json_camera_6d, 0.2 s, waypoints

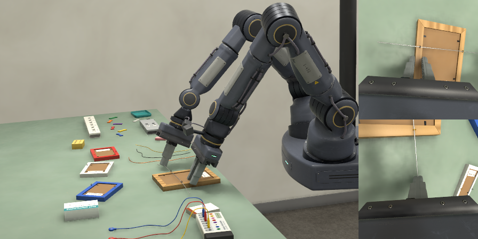R -50 140 1967, -37 93 2, -88 -34 -34, 0. L 40 176 1775, -40 88 26, -29 -39 87, 15. Camera 582, -5 -98 -22
{"right": {"position": [-0.050, 0.140, 1.967], "rotation": [0.308, 0.140, -0.941, -0.876, -0.344, -0.338], "gripper": 0.000}, "left": {"position": [0.040, 0.176, 1.775], "rotation": [-0.871, -0.271, -0.409, -0.287, -0.393, 0.874], "gripper": 0.015}}

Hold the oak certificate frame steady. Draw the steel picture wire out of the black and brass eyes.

{"right": {"position": [-0.057, 0.134, 1.990], "rotation": [0.308, 0.139, -0.941, -0.876, -0.346, -0.337], "gripper": 0.000}, "left": {"position": [0.040, 0.176, 1.775], "rotation": [-0.872, -0.270, -0.409, -0.288, -0.392, 0.874], "gripper": 0.010}}
